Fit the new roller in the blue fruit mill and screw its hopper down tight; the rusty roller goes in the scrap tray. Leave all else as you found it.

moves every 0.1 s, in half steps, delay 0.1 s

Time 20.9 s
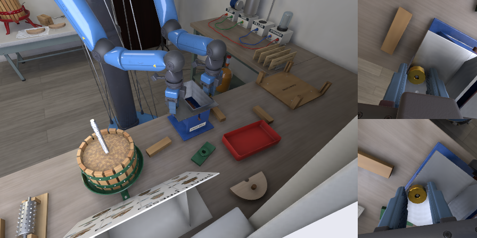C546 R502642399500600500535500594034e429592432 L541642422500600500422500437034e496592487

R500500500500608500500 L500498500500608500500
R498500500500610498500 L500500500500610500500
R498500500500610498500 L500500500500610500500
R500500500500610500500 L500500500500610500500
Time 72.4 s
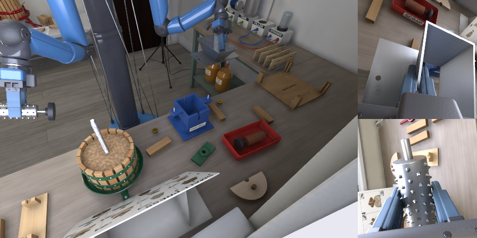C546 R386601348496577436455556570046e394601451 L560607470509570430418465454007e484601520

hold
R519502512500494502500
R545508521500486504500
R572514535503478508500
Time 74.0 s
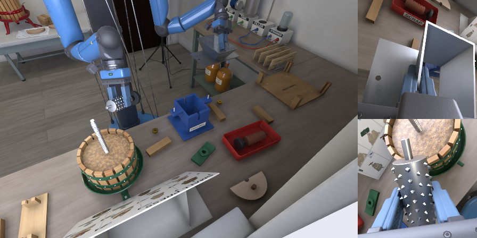C546 R456618379512586451405525521046e390601453 L561607470509570430418465454007e484601520

R604524551514468517500
R604524551516466516500
R602522551518466516500
R602522551520464516500
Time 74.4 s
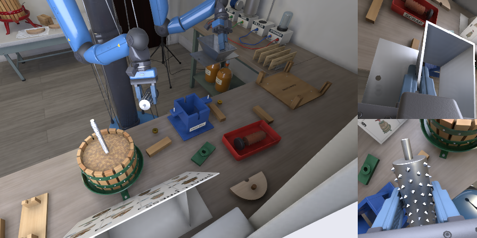C546 R479624390511592464401511499046e404601445 L561607470509570430418465454007e484601520

R602522551522464516500
R602522551524464516500
R602520551524464516500
R598520552526466513500
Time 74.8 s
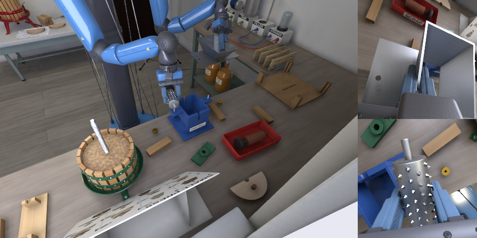C546 R502631401506598481404501473046e423596439 L561607470509570430418465454007e484601520

R592516549525468511500
R570510537519474508500
R547504523512482503500
R521500512508492501500
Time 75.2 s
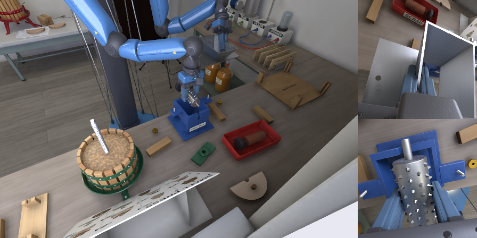C546 R519635411500600497412499453046e442586435 L561607470509570430418465454007e484601520

hold
hold
hold
hold
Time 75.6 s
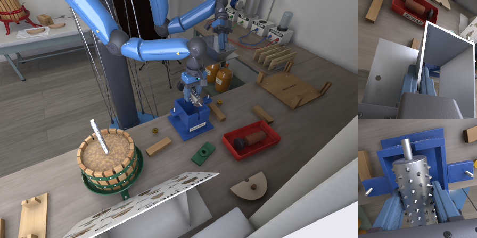C546 R521635411500600500413500451046e445584435 L561607470509570430418465454007e484601520

hold
R498512502
R498530504
R496538504
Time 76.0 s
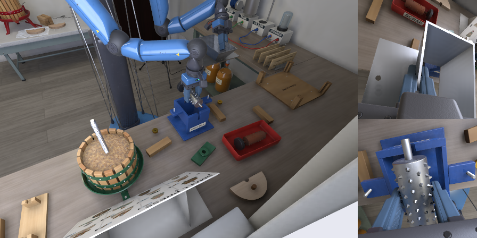C546 R521638412500600500413500451046e445584435 L561607470509570430418465454007e484601520

R498538502
R498538500
R500538500
R500538500
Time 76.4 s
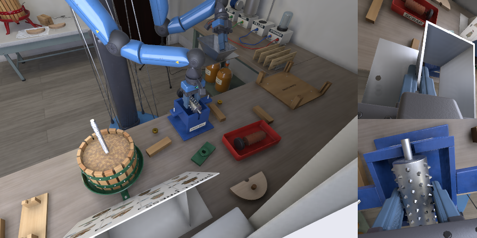C546 R521647412500600500413500451046e444585435 L561607470509570430418465454007e484601520

R498536500
R498534502
R500528502
R500514500
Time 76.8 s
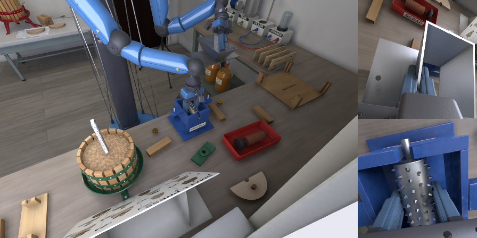C546 R521656412500600500413500451046e445584435 L561607470509570430418465454007e484601520

hold
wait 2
R498502502500500500514
hold
hold
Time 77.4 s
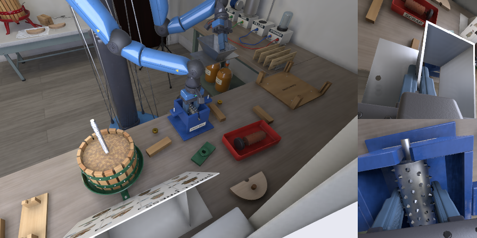C546 R521657412500600500413500451046e446584434 L561607470509570429418465454007e484601520

hold
hold
hold
R500496500
